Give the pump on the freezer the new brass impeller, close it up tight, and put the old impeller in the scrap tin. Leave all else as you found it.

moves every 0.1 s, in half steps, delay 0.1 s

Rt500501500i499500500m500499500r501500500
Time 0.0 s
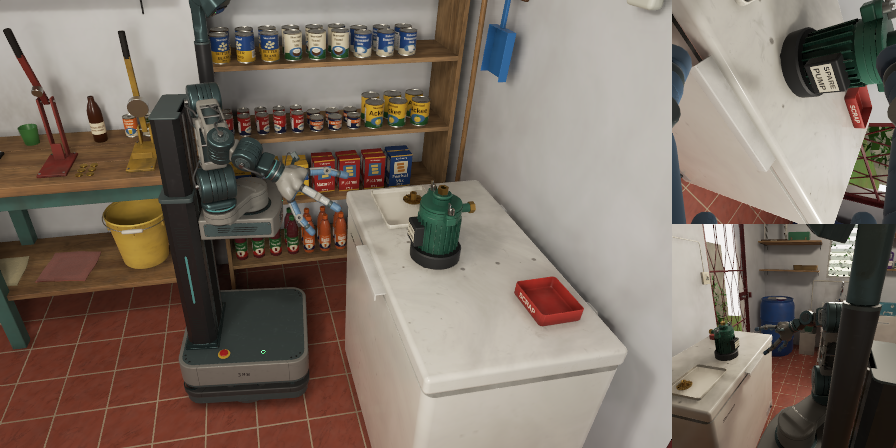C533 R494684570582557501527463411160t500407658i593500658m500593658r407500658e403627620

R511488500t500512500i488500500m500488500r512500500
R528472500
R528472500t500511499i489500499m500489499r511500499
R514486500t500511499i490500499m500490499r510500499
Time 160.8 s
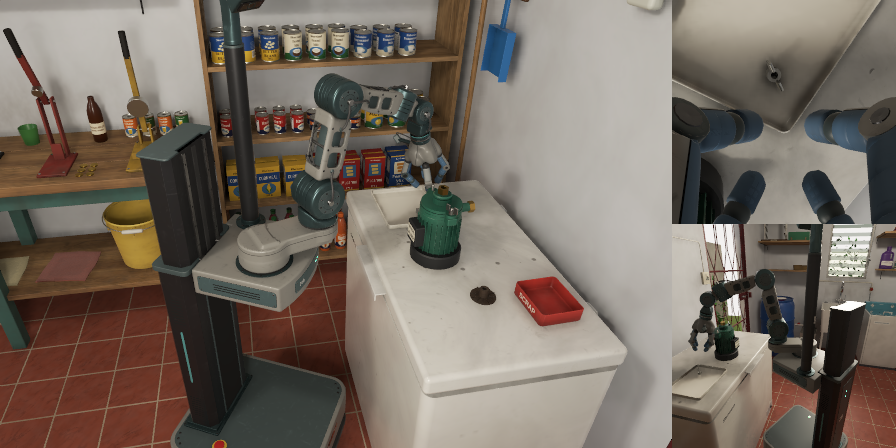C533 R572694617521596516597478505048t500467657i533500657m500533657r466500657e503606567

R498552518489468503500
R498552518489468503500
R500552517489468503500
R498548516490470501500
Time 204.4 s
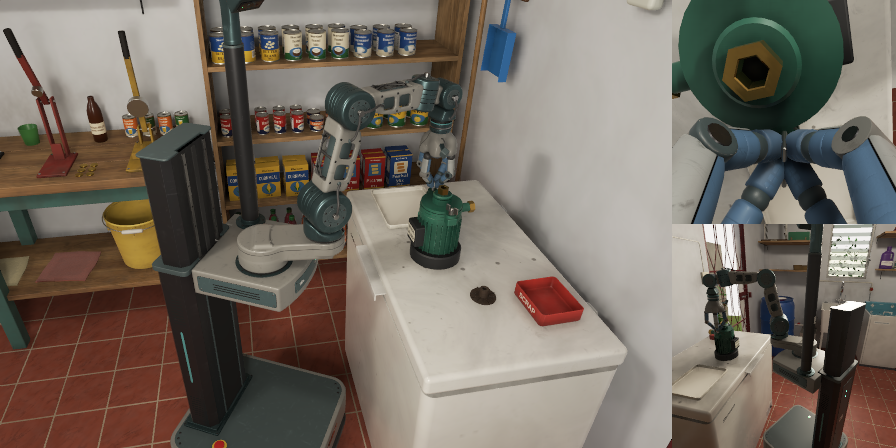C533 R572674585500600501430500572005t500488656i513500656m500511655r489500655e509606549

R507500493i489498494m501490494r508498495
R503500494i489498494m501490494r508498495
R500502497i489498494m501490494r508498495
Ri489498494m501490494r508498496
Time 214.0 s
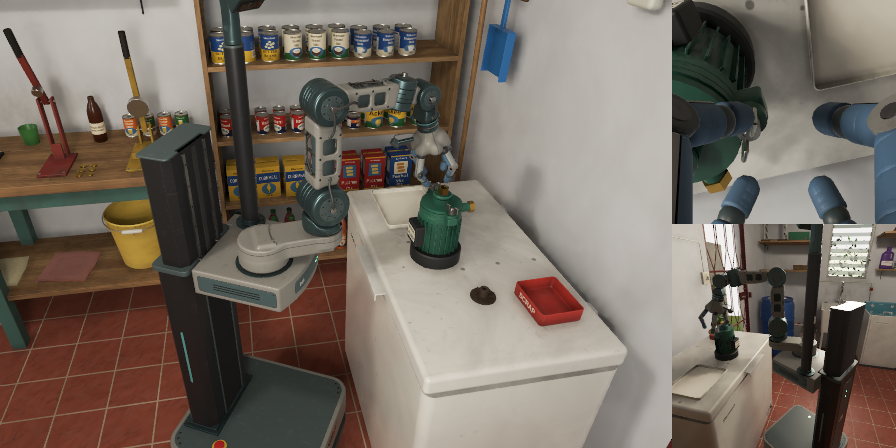C533 R573672594525596514567473569064t500457658i541500658m500540657r460500658e495603551

R549500522
R555500494501500499500
R540500464t500503499
R518500446t500503499
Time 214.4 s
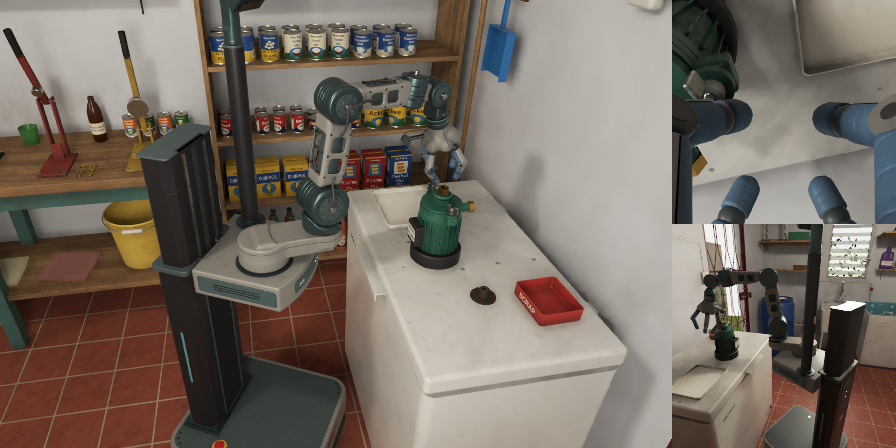C533 R583672595524596514567473569062t500459658i541500658m500540657r460500658e502604554

R485502445t500501500
R459502459e452494477
R446502488t500497501
R450502521t500496501
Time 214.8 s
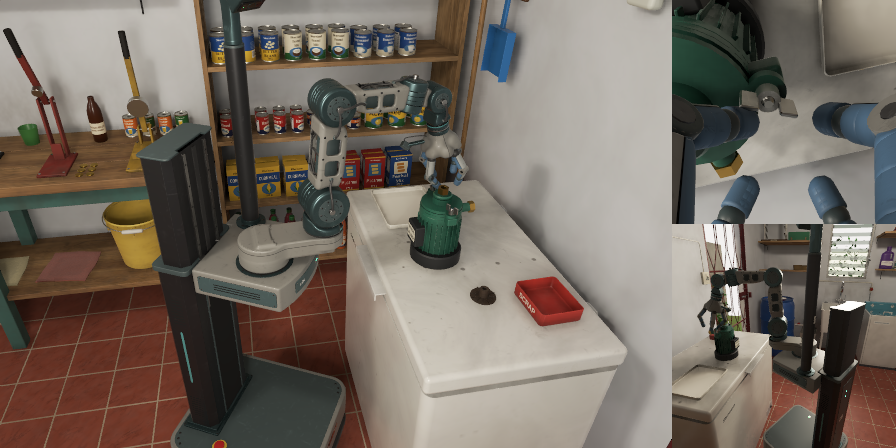C533 R577672587525596514567472569059t500462657i541500658m500540657r460500658e495603549

R471502545t500496501
R497500554
R528500546
R548500526
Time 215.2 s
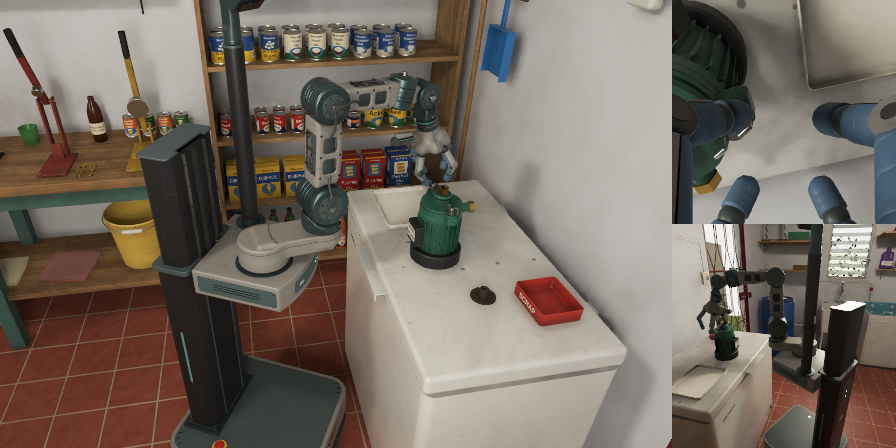C533 R575672596525596514567473569065t500456658i541500658m500540657r460500658e496603553

R552500494t500503499
R543500467t500504499
R518500446
R489502443
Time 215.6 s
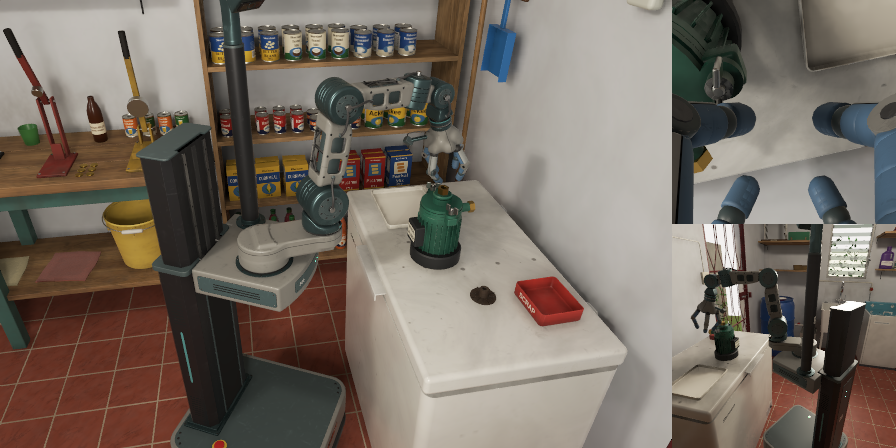C533 R583672592525596514567473569059t500462657i541500658m500540657r460500658e502604553

R462502459t500498500
R446502485t500496501
R452502519
R467502543t500496501
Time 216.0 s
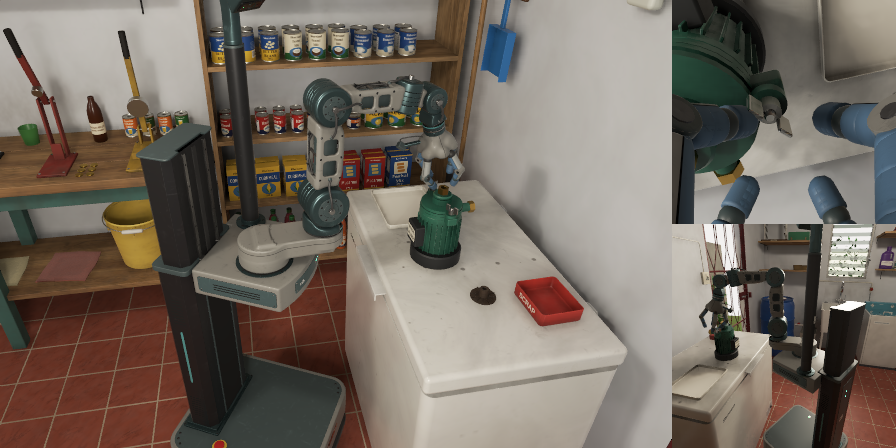C533 R575672589525596514567472569061t500460657i541500658m500540657r460500658e493603549

R497500554
R525500548
R546500525
R554500498t500503499
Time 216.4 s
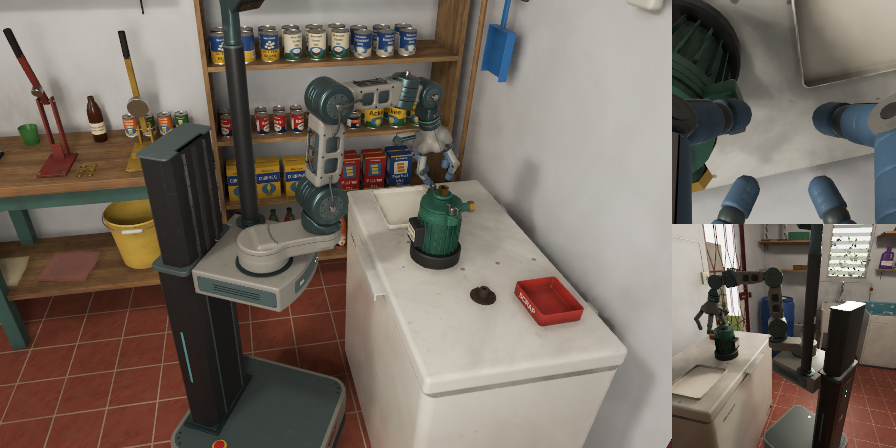C533 R578672597524596514567473569065t500456658i541500658m500540657r460500658e499604554

R541500468t500504499
R520500449t500504499
R498502452
R482500464
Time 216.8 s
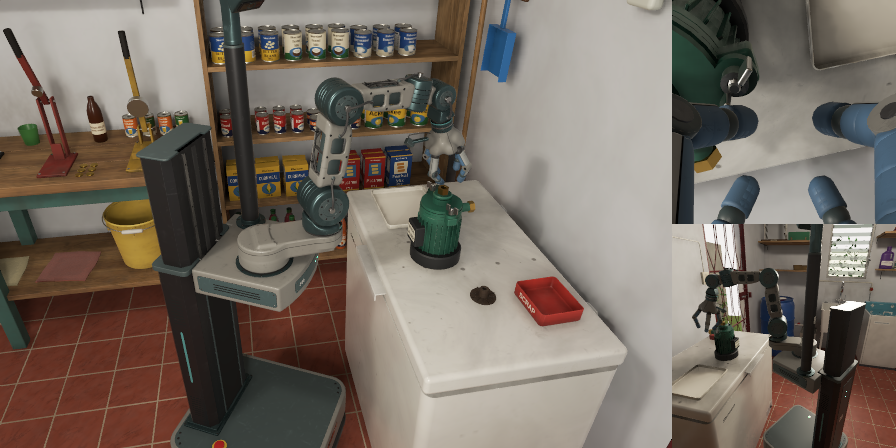C533 R583672590525596514567473569058t500463656i541500658m500540657r460500658e501604552

R479484481497498500500t500497501
R482468490496494501500t500496502
R475472494493486504500t500496501
R465486490489478506500t500498500
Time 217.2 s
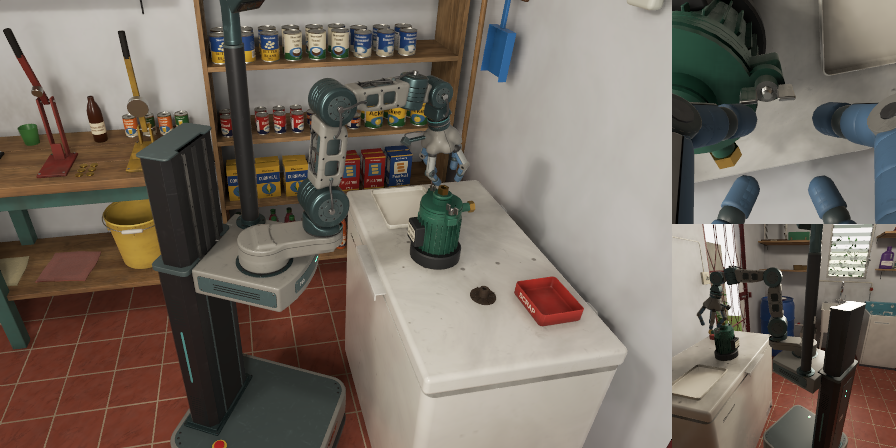C533 R578668587523597512564475573062t500460658i541500658m500540657r460500658e497603550

R458496488486476505500
R458500488487478507500t500501500
R475502494493486504500
R492502497497494503500
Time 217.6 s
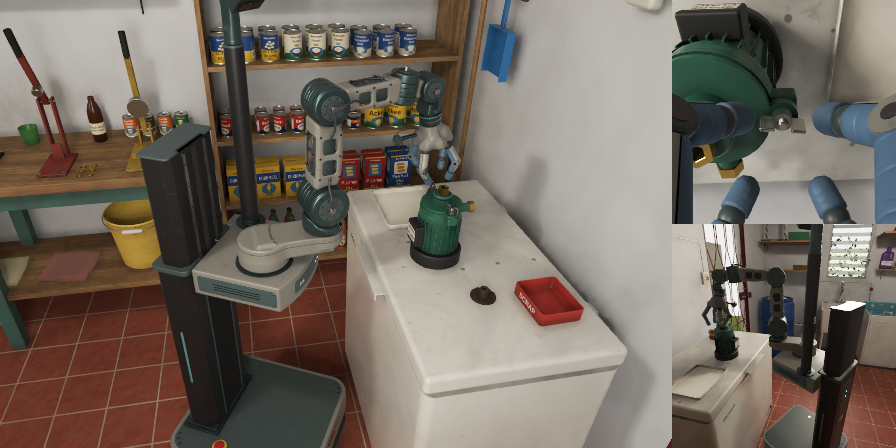C533 R570667585518598508552484584062t500460657i541500658m500540657r460500658e493603549

hold
hold
R501500501499504504500t500505500i495500500m500496500r505500500
R503502503499508507500
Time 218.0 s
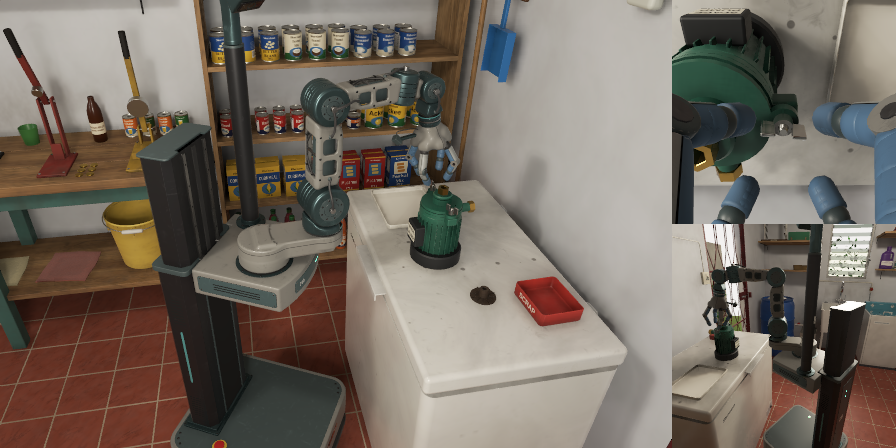C533 R570667585516598507553485584060t500461658i540500658m500540657r460500658e494603550

R506502503497510511500t500505500i495500500m500496500r505500500
R504502501496512513500t500505500i495500500m500496500r505500500
R504506501497514514500t500505500i495500500m500496500r505500500
R506510503497514514500t500505500i495500500m500496500r505500500
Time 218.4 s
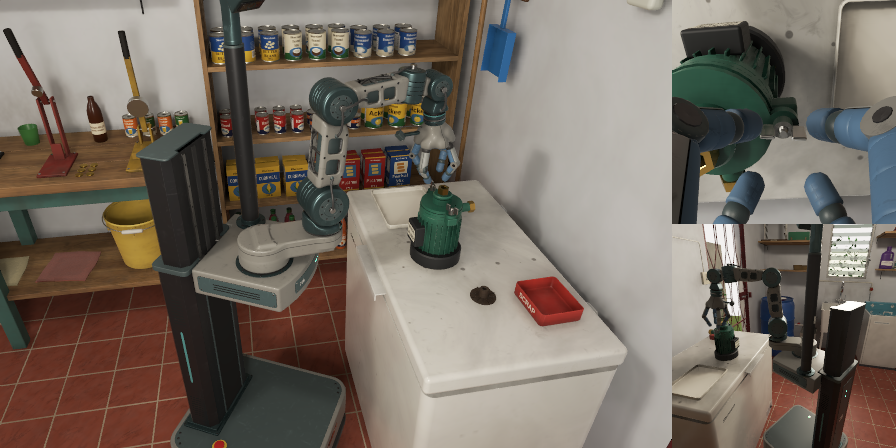C533 R571668585508600503561493579048t500468658i533500657m500534657r467500658e500604553

R506512500496512513500t500505500i495500500m500496501r505500500
R504514501496510510500t500505500i495500500m500496501r505500500
R501516501497506508500t500505500i495500500m500496500r505500500
R503518500499504504500t500505500i495500500m500494500r505500500
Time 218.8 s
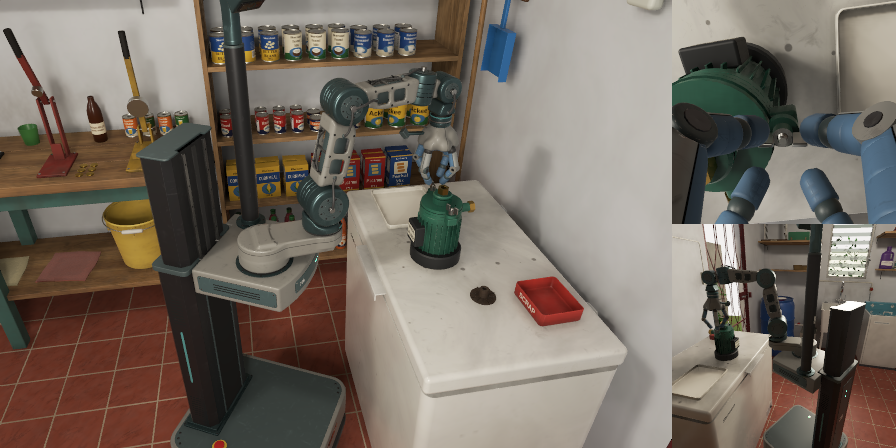C533 R571671586500600500567500574037t500474658i528500657m500530658r473500658e506605556

R501518499t500505500i495500500m500494500r505500500
R500516500t500505500i495500500m500495500r505500500
R500512500t500505500i495500500m500495500r505500500
R500510500t500505500i495500500m500494500r505500500
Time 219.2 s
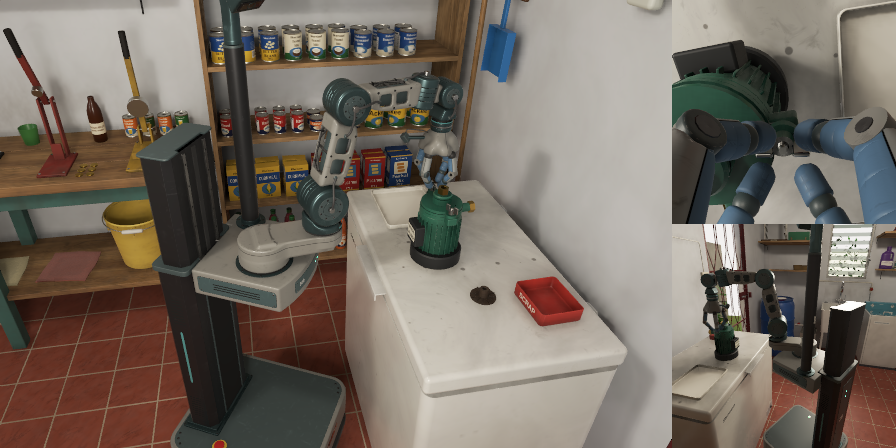C533 R572675586499600500568501574024t500480658i522500658m500524658r478500658e507605556

R500506500t500505500i495500500m500495500r505500500
Rt500505500i495500500m500494500r505500500
Rt500505500i495500500m500494500r505500500
Rt500501500i495500500m500494500r505500500
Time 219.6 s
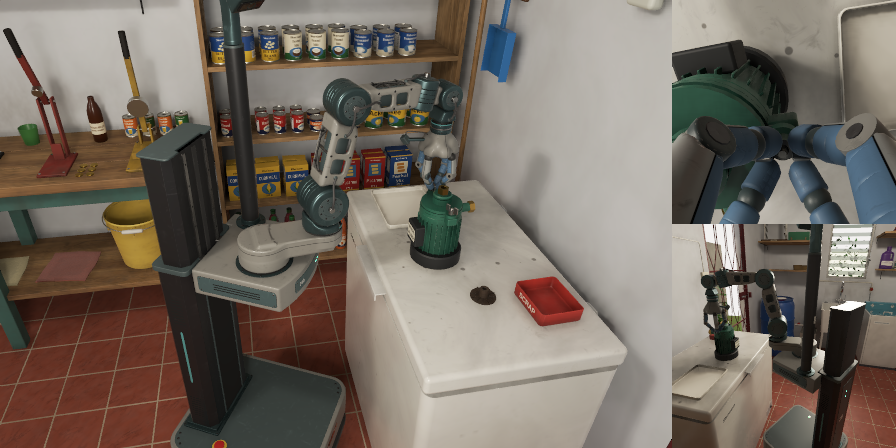C533 R572676586499600500568501574012t500486658i516500658m500517658r484500658e507605556

R500500500i494500500m500494500r505500500
R500502500500506500500i500500499m500494499r500500499
R500502500500540500500t500509496i489500494m500490495r511500494
R500502500500578500500t500522488i471500480m500473481r530500480
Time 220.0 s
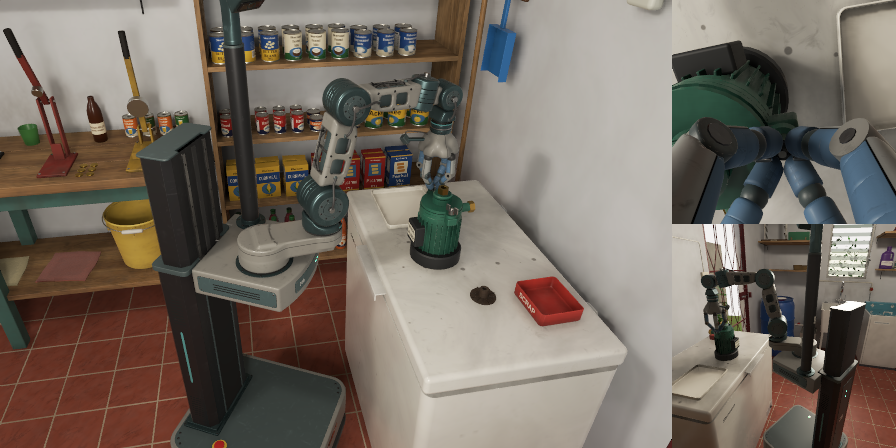C533 R572676586499600500576500565007t500486658i515500658m500513658r486500658e506605556

R500500500500594500500t500531478i457500464m500459464r543500464
R500498500500598500500t500531476i455500459m500457459r545500459
R500498500500598500500i456500460m500458461
R500498500500598500500t500529478
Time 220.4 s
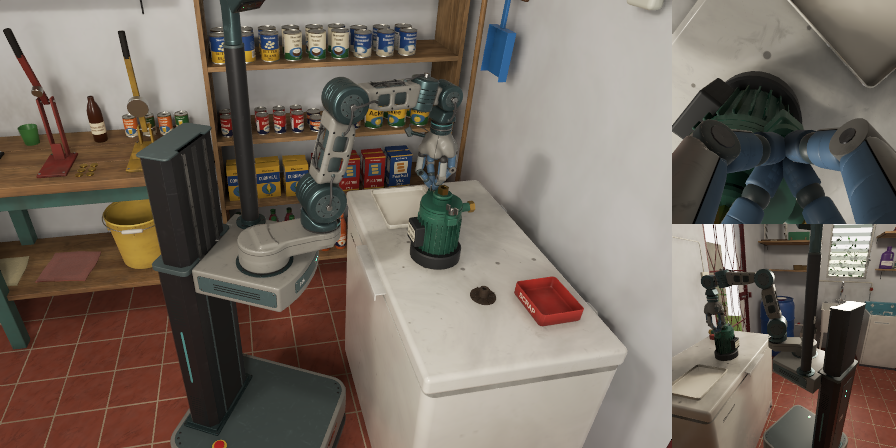C533 R572676586499600500600501500001t500490656i512500656m500510656r488500657e505605559

R499498499500598500500r544500460
R499498499501600499500
R497498500501600499500
R499498501500600500500e490500521
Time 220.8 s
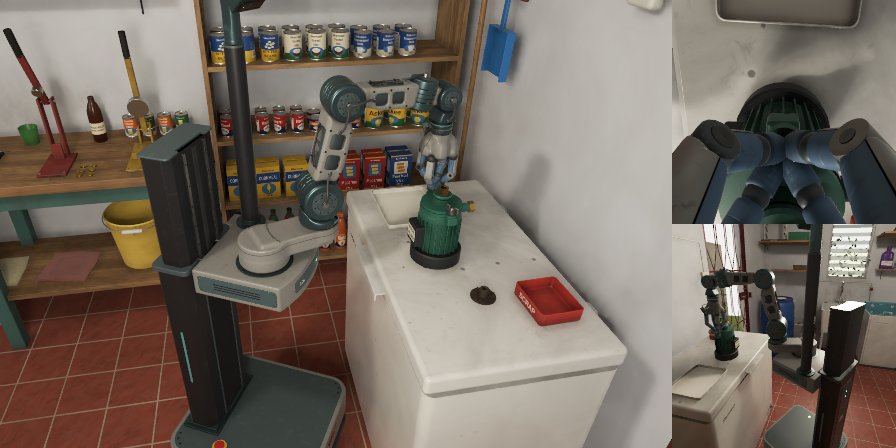C533 R572676585500600501575500434001t500490656i512500657m500510656r488500657e504605562

R499498501500600500500
R499498501500600500500
R499498501501594499500
R499498501501586499500
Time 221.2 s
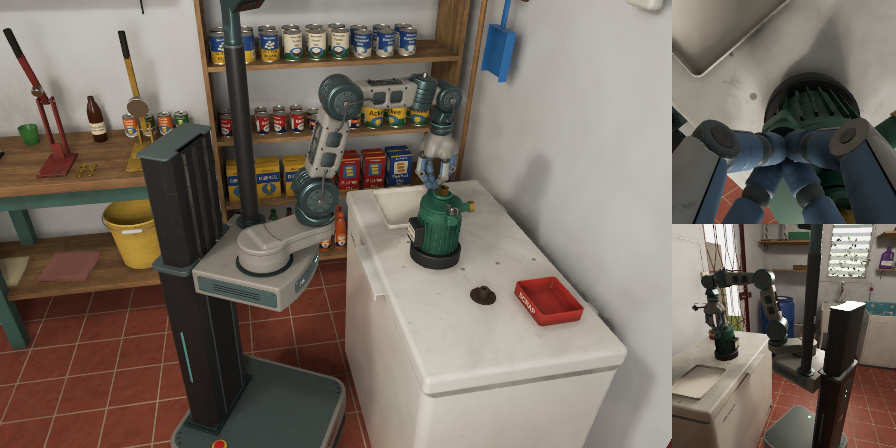C533 R572676585500600501515501401000t500490655i512500657m500510656r488500657e502605565

R499498501500576500500
R500498503500562500500
R500498503499540499500t500528480i455500459m500460463r545500459
hold
